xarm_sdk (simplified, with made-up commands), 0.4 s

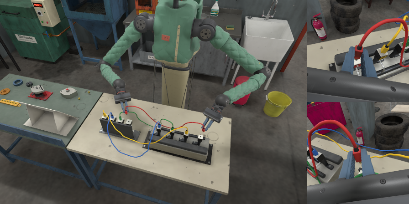R 717 -169 1130, 78 53 -33, 56 -82 2, 15. L 700 360 1107, 78 -36 -52, -46 -89 -7, 15. Base. Camera 1519 292 2147, -66 -22 -72, -29 96 -2
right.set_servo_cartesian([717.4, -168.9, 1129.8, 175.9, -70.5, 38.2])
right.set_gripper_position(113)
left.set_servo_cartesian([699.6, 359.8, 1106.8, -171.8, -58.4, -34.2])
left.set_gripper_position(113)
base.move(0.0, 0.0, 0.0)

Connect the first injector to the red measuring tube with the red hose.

right.set_servo_cartesian([715.9, -168.1, 1072.9, 179.1, -73.1, 33.9])
right.set_gripper_position(0)
left.set_servo_cartesian([713.4, 358.3, 1086.9, -180.4, -66.0, -21.5])
left.set_gripper_position(0)
base.move(0.2, -0.2, 0.0)
